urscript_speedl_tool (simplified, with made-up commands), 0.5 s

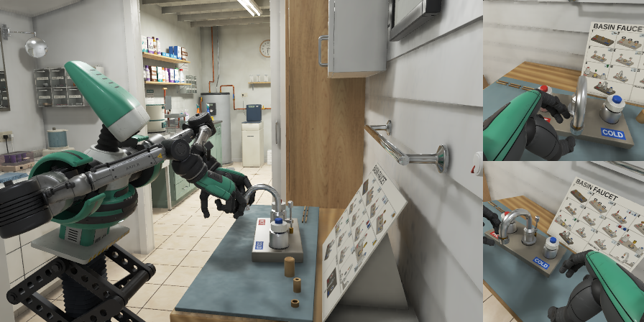R -59 302 978, -3 94 34, 100 1 7, 59, tips 15 10 125, 24 84 125, 6 84 125, -10 40 66, -21 39 59. L -4 337 1195, 26 79 -56, -93 4 -38, 30, tips 15 -25 124, 24 -69 126, 6 -69 125, -10 -40 63, -22 -40 57. Base. Camera 470, 0 17 99, 100 2 0

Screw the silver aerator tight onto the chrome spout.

right: speedl(in_tool([0.000, 0.000, 0.000, 0.00, 0.00, 0.00]), a=5)
right: rq_move(96)
right: set_thumb([0.000, 0.000, 0.000])
right: set_index([0.000, 0.000, 0.000])
right: set_middle([0.000, 0.000, 0.000])
right: set_ring([0.000, 0.000, 0.000])
right: set_little([0.000, 0.000, 0.000])
left: speedl(in_tool([-0.070, -0.048, -0.078, -0.21, -0.18, 0.36]), a=5)
left: rq_move(176)
left: set_thumb([0.000, 0.000, 0.000])
left: set_index([0.000, 0.000, 0.000])
left: set_middle([0.000, 0.000, 0.000])
left: set_ring([0.000, 0.000, 0.003])
left: set_little([0.001, 0.002, 0.004])
set_base([0.000, 0.000, 0.000])
